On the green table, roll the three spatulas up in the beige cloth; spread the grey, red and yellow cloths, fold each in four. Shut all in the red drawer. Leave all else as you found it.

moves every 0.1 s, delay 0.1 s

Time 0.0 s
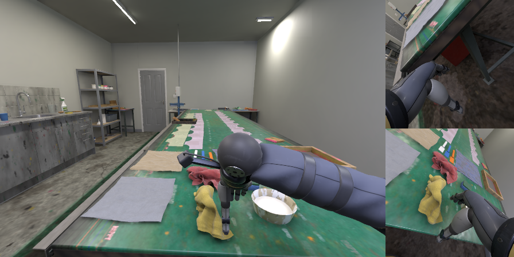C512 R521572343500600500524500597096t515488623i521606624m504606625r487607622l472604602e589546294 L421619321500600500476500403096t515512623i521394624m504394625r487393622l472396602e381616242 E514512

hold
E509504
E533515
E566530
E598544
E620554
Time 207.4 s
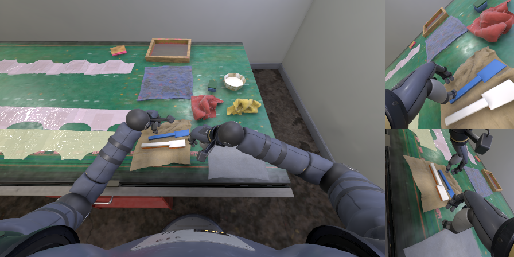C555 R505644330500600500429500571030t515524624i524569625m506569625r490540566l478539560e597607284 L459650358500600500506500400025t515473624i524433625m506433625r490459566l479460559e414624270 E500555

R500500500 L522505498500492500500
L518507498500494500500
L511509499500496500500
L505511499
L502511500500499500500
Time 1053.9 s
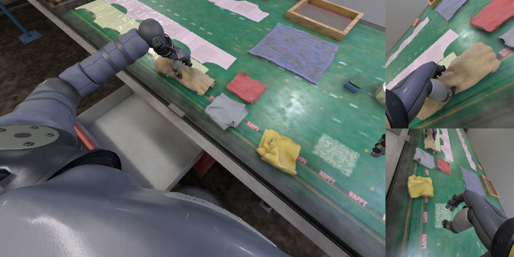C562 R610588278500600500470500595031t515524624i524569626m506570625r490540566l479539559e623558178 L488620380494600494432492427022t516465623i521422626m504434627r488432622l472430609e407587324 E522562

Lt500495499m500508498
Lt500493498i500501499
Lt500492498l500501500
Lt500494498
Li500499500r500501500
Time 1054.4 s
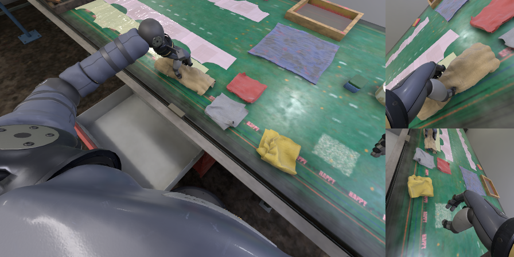C562 R610588278500600500470500595031t515524624i524569626m506570625r490540566l479539559e623558178 L488620380494600494432492427022t516465624i521422625m503435627r488433622l472431609e407587324 E522562

Lt500495499m501508497
hold
hold
hold
hold
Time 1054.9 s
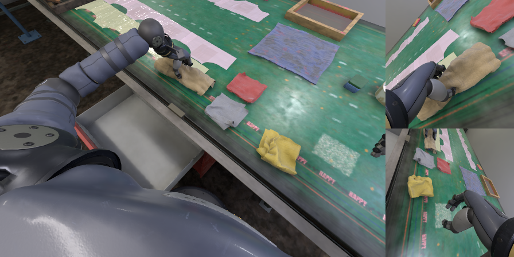C562 R610588278500600500470500595031t515524624i524569626m506570625r490540566l479539559e623558178 L488620380494600494432492427023t516466624i521421625m504435627r488434622l472432610e407587324 E522562

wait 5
L500502500
hold
L500501500
hold
L500501500
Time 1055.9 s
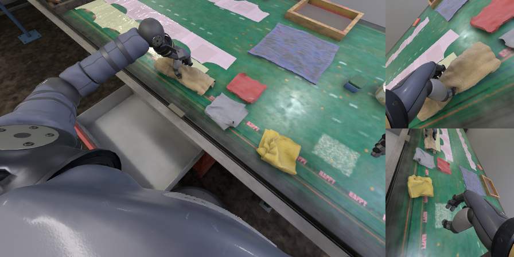C562 R610588277500600500470500595031t515524624i524569626m506570625r490540566l479539559e623558178 L488620380494600494432492427023t516466624i521421625m504436627r488434622l472432610e407587324 E522562

L499500500
hold
L500499500
hold
L500499500
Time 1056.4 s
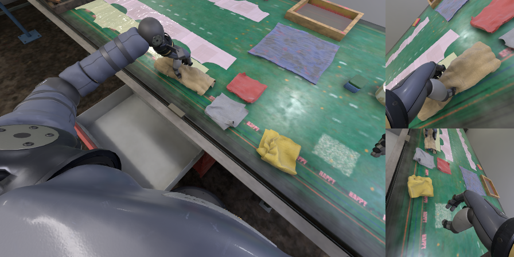C562 R610588277500600500470500595031t515524624i524569626m506570625r490540566l479539559e623558178 L488620380494600494432492427021t516465624i521421625m504437626r488434622l472432609e407587324 E522562

L500499500l500501500
L500499500t500494498i500501500
L500499500t500494498m500505498
Lt500493498i500502500
Lt499505502i500504501m500506500r499505500l500506500
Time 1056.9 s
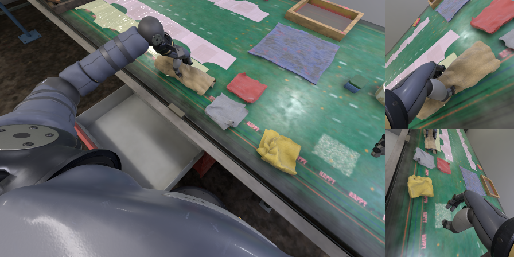C562 R610588277500600500470500595031t515524624i524569626m506570625r490540566l479539559e623558178 L488619380494600494432492427017t516462623i521421625m504440625r488434622l472432610e407586325 E522562

Lt499506502
Li500504500m500506500r500506500l500506500
Lt500502500i500506500m500507499r500506500l500506500
Li500506500m500507499r500506500l500506500
Li500505500m501507499r500506500l501507500
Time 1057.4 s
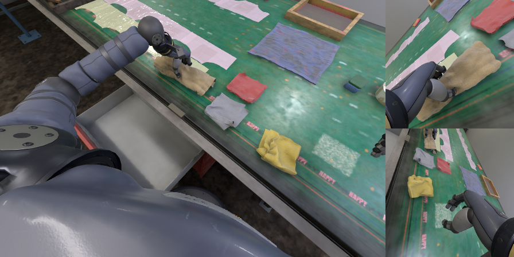C562 R610588277500600500470500595031t515524624i524569626m506570625r490540566l479539559e623558178 L488619380494600494432492427017t515470625i521429626m503447626r487443622l472442610e407586325 E522562

Li500506500m501507499r500506500l501507499
Li500506500r500506500l501507499
Li500506499r500506499
Li500507499l500503500
hold
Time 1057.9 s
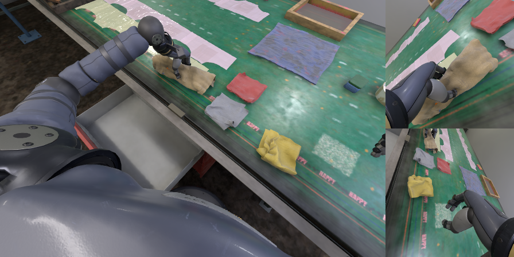C562 R610588277500600500470500595031t515524624i524569626m506570625r490540566l479539559e623558178 L488619380494600494432492427014t516472625i521437625m504450627r487452621l472450609e407586325 E522562

Li500504500
Li500504500
hold
Li500504500
Li500504500
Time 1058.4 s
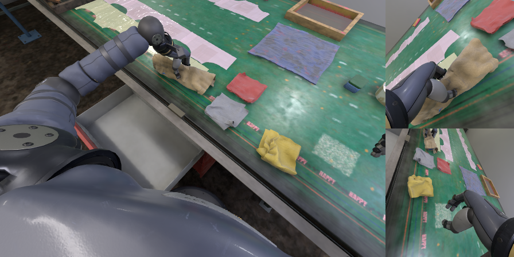C562 R610588277500600500470500595031t515524624i524569626m506570625r490540566l479539559e623558178 L488619380494600494432492427011t516472625i521442625m504450627r487452621l472451609e407586325 E522562

Li500505500
Li500505500
Li500506500
Li500507499
Li500508498
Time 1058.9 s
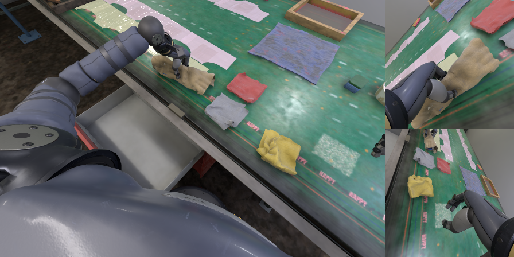C562 R610588277500600500470500595031t515524624i524569626m506570625r490540566l479539559e623558178 L488619380494600494432492427010t516473625i521446627m504451627r487452621l472451609e407586325 E522562

Lt500483496i499508497m500505497
Lt501474493i499511496m500506497
Lt502468490i498514494m501508496
hold
Lt502471490i499516494
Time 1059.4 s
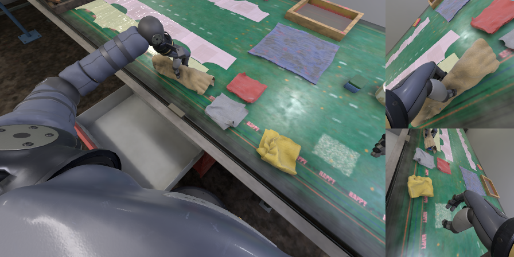C562 R610588278500600500470500595031t515524624i524569626m506570625r490540566l479539559e623558178 L488619380494600494432492427006t516470625i520447626m504452626r487451622l472451609e407586325 E522562

hold
hold
hold
hold
hold
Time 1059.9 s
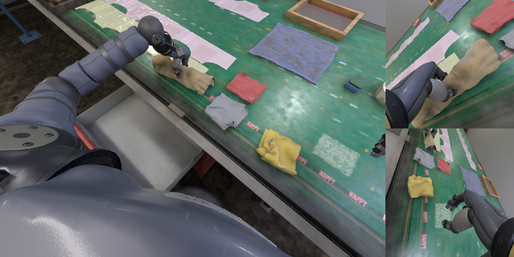C562 R610588277500600500470500595031t515524624i524569626m506570625r490540566l479539559e623558178 L488619380494600494432492427006t517470625i521447626m505452626r487451622l472450609e407586325 E522562

hold
L500500499
L500499499
L500497499
L500496499
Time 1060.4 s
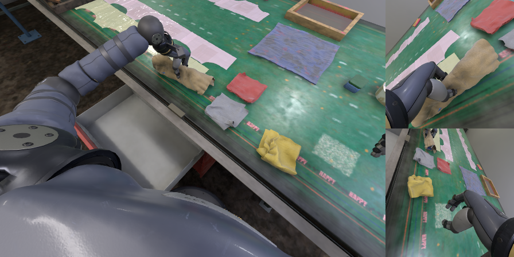C562 R610588277500600500470500595031t515524624i524569626m506570625r490540566l479539559e623558178 L488618380494600494432491427006t517470625i521447626m505452626r487451622l472450609e407586325 E522562

L499495500
L499494500
L500494500
L500494500
L499494500
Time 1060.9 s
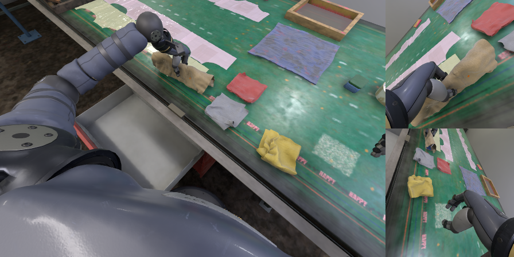C562 R610588277500600500470500595031t515524624i524569626m506570625r490540566l479539559e623558178 L487616380494600494432492427005t517470625i521447626m505453626r487451622l472450609e407585325 E522562

L499494499
L500495499
L500495500
L500495500
L500496499
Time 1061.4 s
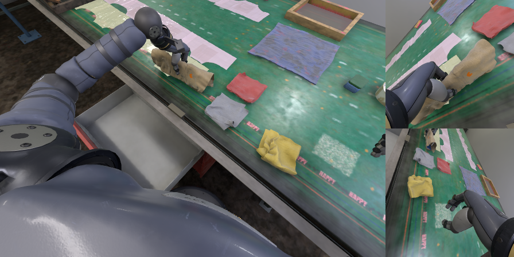C562 R610588277500600500470500595031t515524624i524569626m506570625r490540566l479539559e623558178 L487613380494600494432492427005t517470625i521447626m505453626r487451622l472450609e407585325 E522562

hold
L499499500
hold
hold
hold
R494500508503498501500
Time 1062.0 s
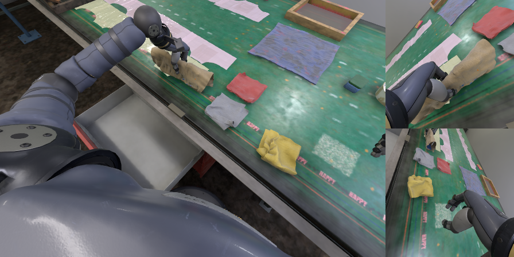C562 R610588277500600500470500595031t515524624i524569626m506570625r490540566l479539559e623558178 L487612380494600494432492427005t517470625i521447626m505453626r487451622l472450609e407584326 E522562

R488500517506495502500
R483501525508493503500
R480502530510492504500
R477503532511491505500 Lt501472490
R477503533511492505500
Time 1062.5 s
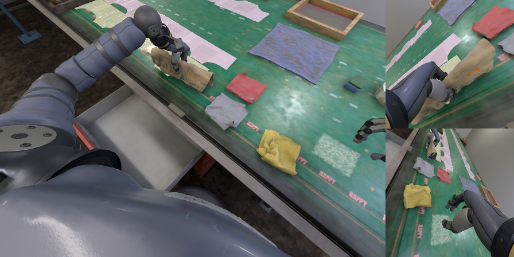C562 R602589288495599511461488591031t515524624i524569626m506570625r490540566l479539559e627554184 L487612380494600494432492427004t517469625i521447626m505453626r487451622l472450610e407584326 E522562

R478504533511492505500
R478505533511492506500
R477505532510492506500
R477506532510492506500
R478507532510493507500
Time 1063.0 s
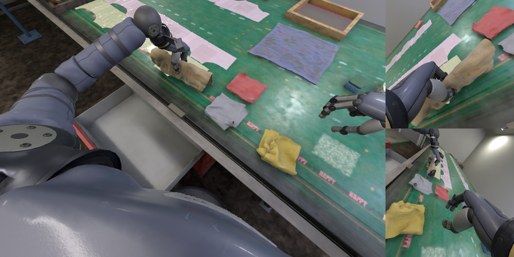C562 R589591307482594528449466579031t515524624i524569626m506570625r490540566l479539559e633548199 L487612380494600494432492427003t517468625i521447626m505453626r487452622l472450610e407584326 E522562

R478508532509493507500
R477510532509493507500
R477512532509493507500
R478513531509494507500
R478513530508494506500
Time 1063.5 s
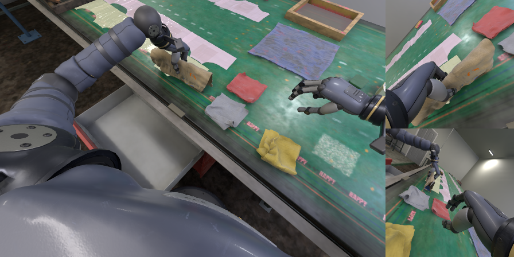C562 R576596326465585540445447565031t515524624i524569626m506570625r490540566l479539559e635552220 L487612380494600494432492427003t517468625i521447626m505454626r487452622l472450610e407584326 E522562

R481512525507495505500e493537526
R486509518505496505500e493532516
R494505509e495518509
R498501502
L500499499
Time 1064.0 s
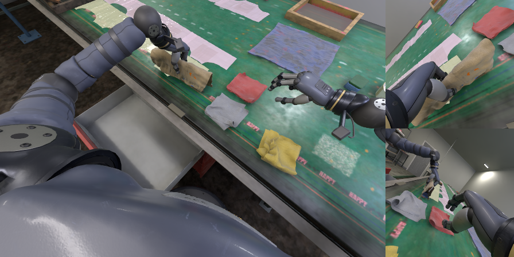C562 R567601338454577545446436554031t515524624i524569626m506570625r490540566l479539559e632568232 L487613379494600494432492427003t517468625i521447626m505454626r487452622l472450610e407584325 E522562

hold
hold
L499499499502500499500
L498499497503500497500
L497500496505500495500
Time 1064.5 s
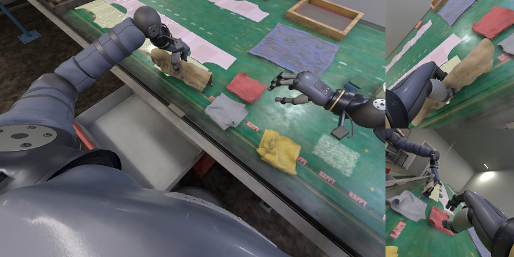C562 R567601338454577545446436554031t515524624i524569626m506570625r490540566l479539559e632568232 L487612379496600496432494427003t517468625i521447626m505454626r487452621l472450610e405584324 E522562

L496501496506500494500
L495501496507500494500
L496501495507500494500
L497500495507500493500
L496501495506500493500
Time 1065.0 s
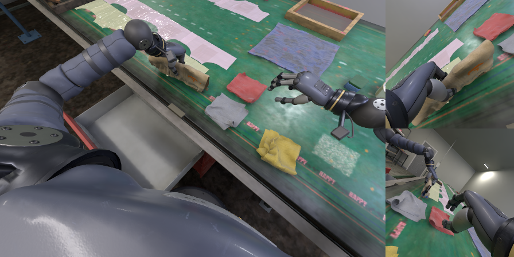C562 R567601338454577545446436554031t515524624i524569626m506570625r490540566l479539559e632568232 L485613378506600507432509427002t517468625i521447626m505454626r487452621l472450610e398584318 E522562

L495501496506500494500
L496502496507500494500
L496502496507500494500
L496502495507500494500
L496502495507500493500
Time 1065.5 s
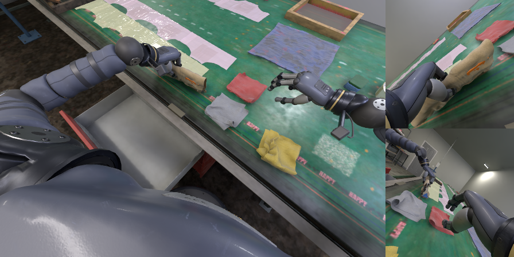C562 R567601338454577545446436554031t515524624i524569626m506570625r490540566l479539559e632568232 L484614376518597519434526429002t517468625i521447626m505454625r487452621l472450610e389583310 E522562

L496502495507500493500
L496502496506500494500
L496503496506500494500
L497503495507500494500
L497503495507500494500
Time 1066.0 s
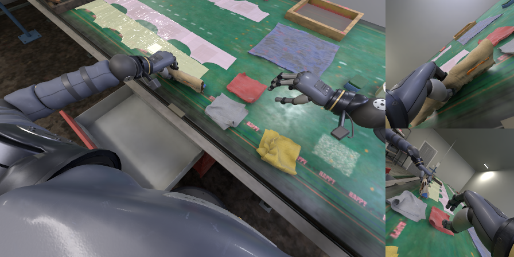C562 R567601338454577545446436554031t515524624i524569626m506570625r490540566l479539559e632568232 L482615374530589533439545434002t517468625i521447626m505454625r487452621l472450610e383583300 E522562

L496503496507500493500
L496503497507500493500
L497503497506499494500
L497503496506499494500
L497503496507500494500
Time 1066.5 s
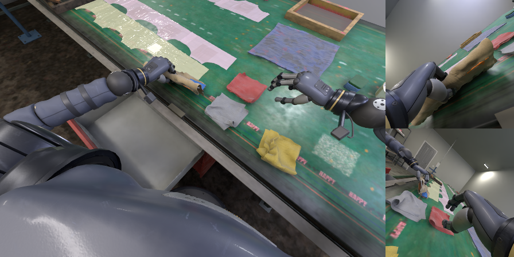C562 R567601338454577545446436554031t515524624i524569626m506570625r490540566l479539559e632568232 L480616372540581543445559440002t517467625i521448626m505454625r487452621l472450610e382589292 E522562

L497504496507500494500
L497503497506500495500
L498502498504500496500
L499501499502500498500
hold
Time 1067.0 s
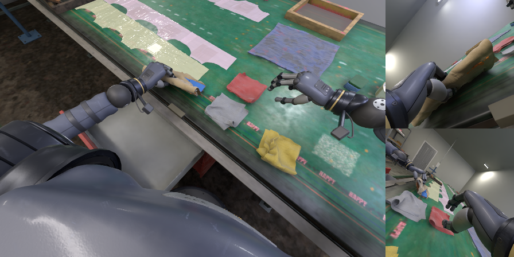C562 R567601338454577545446436554031t515524624i524569626m506570625r490540566l479539559e632568233 L479617371548571552452570448001t517467625i521448626m505454625r487452621l472450610e384598281 E522562

hold
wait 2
Lt500475491i499514495m500505497
Lt499485495i500503499m499496499r500493501l498494501
Lt498503499i500488500m499481500r499483501l499483501
Lt498514500i500479499m499474500r500475501l500476500
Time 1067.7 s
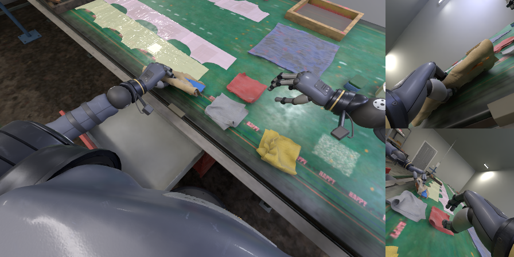C562 R567601338454577545446436554031t515524624i524569626m506570625r490540566l479539559e632568232 L479618371548571552452571448002t517467625i521447626m505453625r487451622l471448610e384599281 E522562

Lt499519501i500479499m500480501r501482500l502482499
Lt499516500i500486499m500487500r501491499
Lt500510499r501495499l501495499
hold
L500500499
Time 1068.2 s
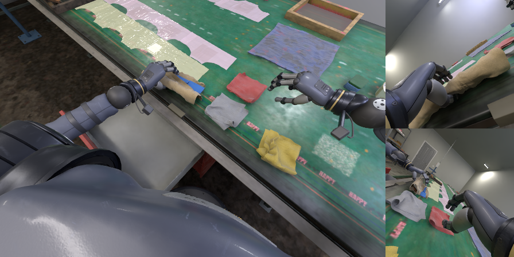C562 R567601338454577545446436554031t515524624i524569626m506570625r490540566l479539559e632568233 L479617371548571552452571448044t515484624i521425625m504426625r488427622l472424610e384599281 E522562

Lt500502500
Lt500501500
Lt500500501
Lt500499501
L499500499t500499501
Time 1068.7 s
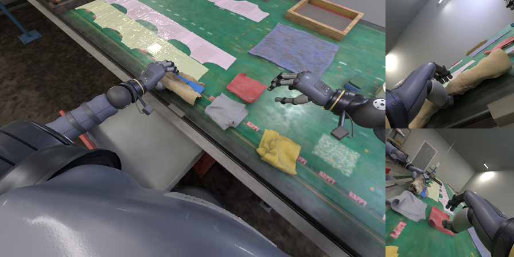C562 R567601338454577545446436554031t515524624i524569626m506570625r490540566l479539559e632568233 L479617371548571552452571448046t515485624i521424625m504425625r488424622l472422609e384599281 E522562

Lt500498501
L500499500
hold
L500499500t500498500
hold
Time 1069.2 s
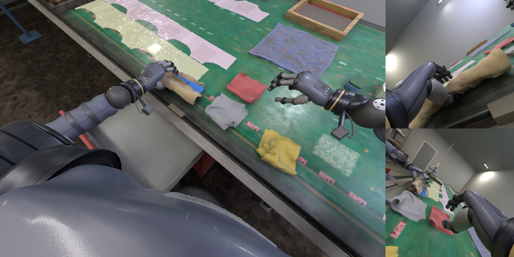C562 R567601338454577545446436554031t515524624i524569626m506570625r490540566l479539559e632568233 L479617370548571552452571448044t515484625i521424625m504425625r488424622l472422609e384599280 E522562

L499499499
Lt501498499
hold
L500499499t500498499
hold
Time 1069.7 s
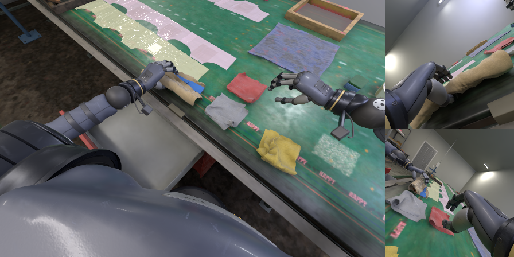C562 R567601338454577545446436554031t515524624i524569626m506570625r490540566l479539559e632568233 L479617370548571552452571448043t515482624i521424625m504425625r488424622l472422609e384598280 E522562

hold
hold
L497499497t500499500
L495499495499500501500
L493499492
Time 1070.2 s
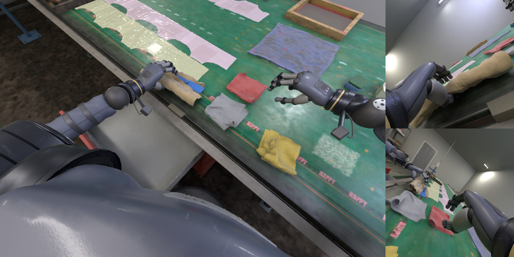C562 R567601338454577545446436554031t515524624i524569626m506570625r490540566l479539559e632568232 L478617369548571552452571448042t515481624i521424625m504425625r488424622l472422609e383598279 E522562

L491499490498500502500
L490499489498500503500
L491498490498500502500t500500501
L490498489497500502500
L489498489497500503500
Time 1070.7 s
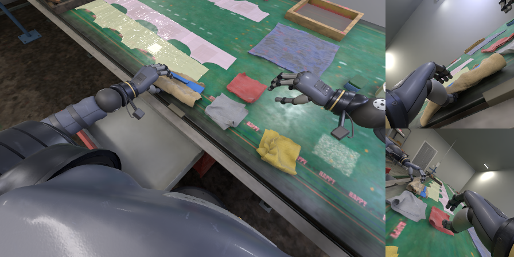C562 R567601338454577545446436554031t515524624i524569626m506570625r490540566l479539559e632568233 L473616364545574549450567445042t515481625i521424625m504425625r488424622l472422609e379592276 E522562

L490498490497500503500
L492498491496500503500t500500499
L494494494495500504500
L496490497494500505500
L497486499493500506500t500501500
